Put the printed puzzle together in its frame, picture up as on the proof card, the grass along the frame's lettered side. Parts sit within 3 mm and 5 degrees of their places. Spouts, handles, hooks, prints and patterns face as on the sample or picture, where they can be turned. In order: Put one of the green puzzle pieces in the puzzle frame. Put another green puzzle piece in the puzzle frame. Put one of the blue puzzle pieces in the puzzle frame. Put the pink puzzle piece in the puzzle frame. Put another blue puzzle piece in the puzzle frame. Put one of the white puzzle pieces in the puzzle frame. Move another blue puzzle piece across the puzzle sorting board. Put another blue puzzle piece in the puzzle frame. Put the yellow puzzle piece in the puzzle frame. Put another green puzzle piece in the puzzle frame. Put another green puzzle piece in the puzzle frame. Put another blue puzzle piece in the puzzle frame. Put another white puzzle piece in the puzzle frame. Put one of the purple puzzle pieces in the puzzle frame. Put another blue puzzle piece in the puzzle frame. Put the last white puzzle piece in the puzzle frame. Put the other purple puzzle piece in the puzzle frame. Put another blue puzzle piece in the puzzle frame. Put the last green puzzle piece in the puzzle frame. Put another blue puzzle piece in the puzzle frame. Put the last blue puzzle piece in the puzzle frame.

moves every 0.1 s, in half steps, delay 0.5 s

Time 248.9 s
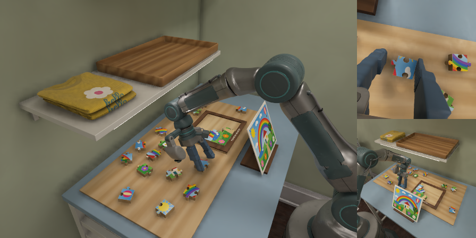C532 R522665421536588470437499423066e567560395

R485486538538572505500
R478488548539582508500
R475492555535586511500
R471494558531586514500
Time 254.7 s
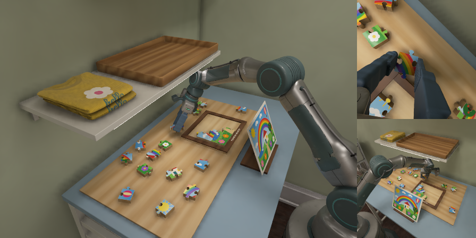C532 R501660490459591493492504600044e580570421

R545500493502450504500
R522500495501474502500
R509500496502490499500
hold
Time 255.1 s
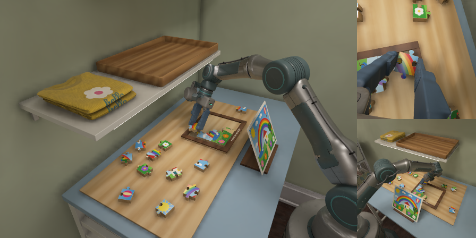C532 R520658487465588468436503577044e586573428

hold
R499498498500500500500
hold
hold
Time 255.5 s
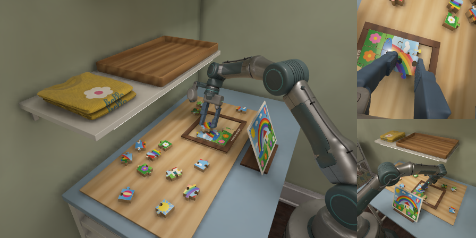C532 R528658486473587459416499554044e587575430

R500504496
R500512496
R498512497
R497506499
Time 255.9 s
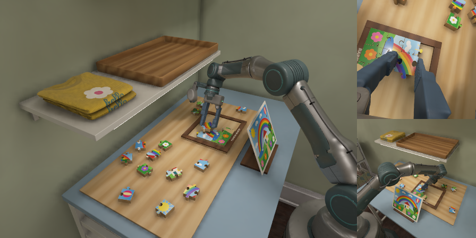C532 R529659486474588459416499554044e587575430

R498502497
R500502496
R501502494
R502502496
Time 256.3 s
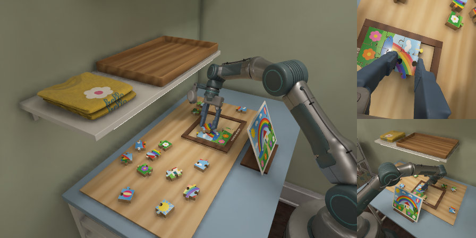C532 R528661486474587459416499554044e586576431

R502506496
R501508497
R498510497
R498510497503498501500
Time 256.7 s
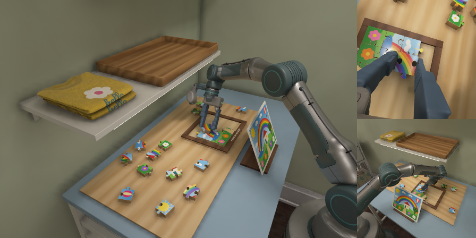C532 R528661486474587459416500554044e586576431

hold
R501508497
R501506497
R501498497501500502500
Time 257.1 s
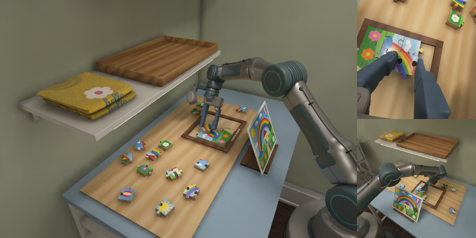C532 R528661486474587459416500554044e586577431

R502490499500500500500
R502488499
hold
hold
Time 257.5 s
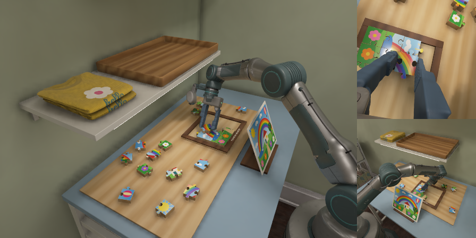C532 R528661486475587459415500553044e586577431

hold
R500498496501500502500
R501500494
R502502496503502501500
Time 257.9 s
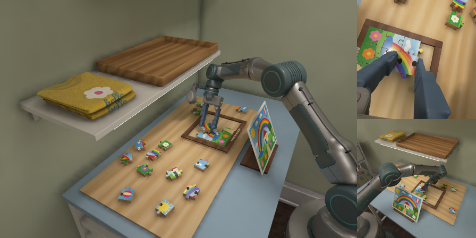C532 R528660486475587459415500553044e586576431

R501502497
hold
R500502496
hold
R502500499
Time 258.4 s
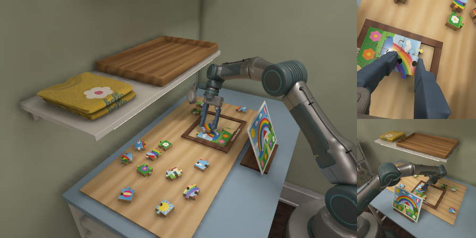C532 R528660486474588459416499553044e586576431

hold
R500498500
hold
R498496497
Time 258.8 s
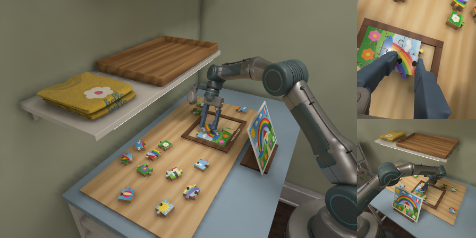C532 R528661485474588460416499554044e586575430

hold
R498496494
R501498494
R502498496
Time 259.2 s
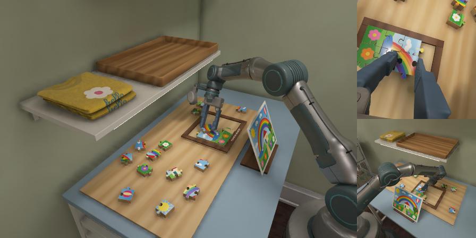C532 R528661486474588460416499554044e586576431

R503498498
R503498501
R500498500
R498498501
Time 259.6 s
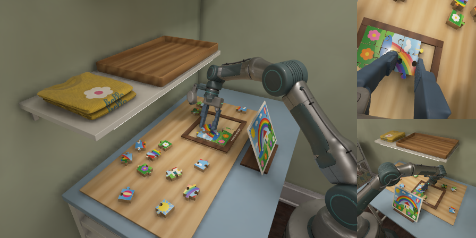C532 R528661485474588460416499554044e586575430

R498498497
R500500496
R500502496500498500500
R500502496
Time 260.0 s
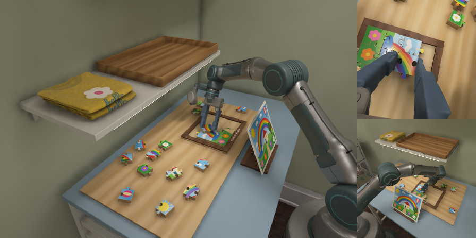C532 R529661486474588460416499554044e586576431

hold
hold
hold
hold
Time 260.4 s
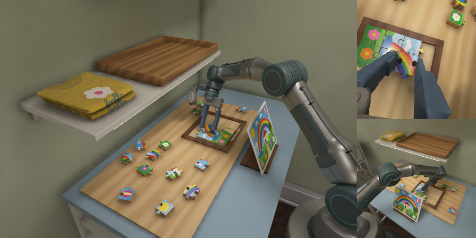C532 R528662486474588460416499554044e586576431

R501498497500500500513
hold
hold
hold
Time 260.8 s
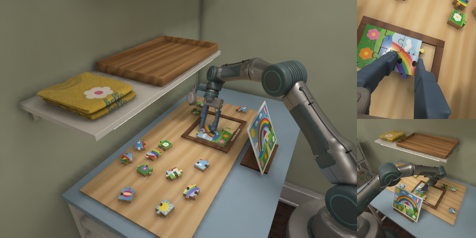C532 R528662486474588459415499553044e586576431

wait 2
R499494498
R499484498
R499474494501498502500
R505476474507490503500
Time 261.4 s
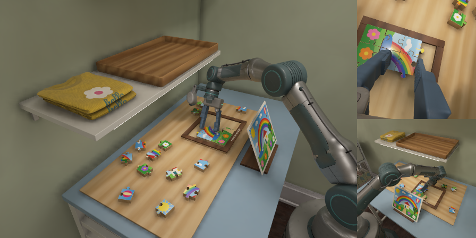C532 R528662486474588459415499553057e586576431

R507486446516476507500
R501490409527454510500
R492488384537434511500
R483488372539422510500
R476490376538418507500
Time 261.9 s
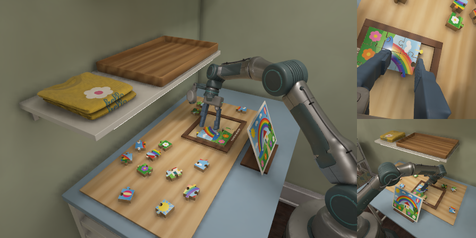C532 R528659484474588460414498551057e587573429

R472490383534416503500
R467490387532414498500
R464490390531412494500
R462490391527414493500
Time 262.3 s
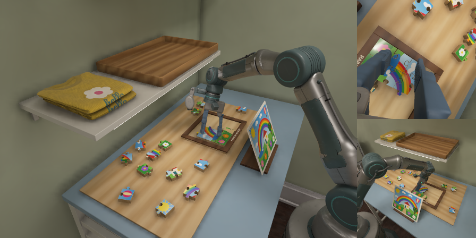C532 R527657463482594472402483508057e588556409

R461490393522414488500
R459492396519414485500
R457496399518412481500
R457496398515414478500
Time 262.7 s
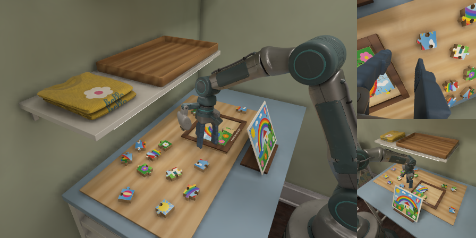C532 R519656436496600491421492439057e586547390

R457498399512414474500
R456500399508416470500
R458504400506418466500
R460508400503418464500
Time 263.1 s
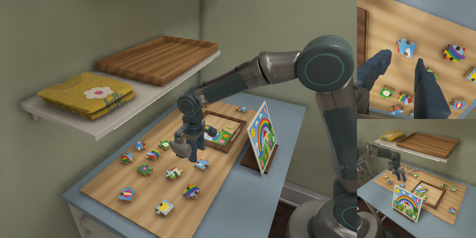C532 R511655417507600506465508407057e582545377

R461512400501422461500
R466514405499428462500
R476516429497448470500
R488514458497468482500
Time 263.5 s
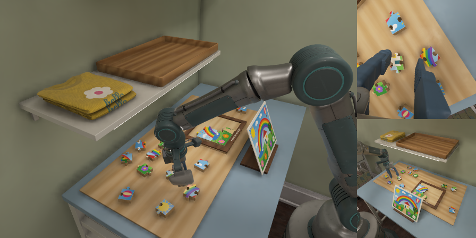C532 R500656394522595524535516408057e571549367

R497508483499486493500
hold
hold
hold
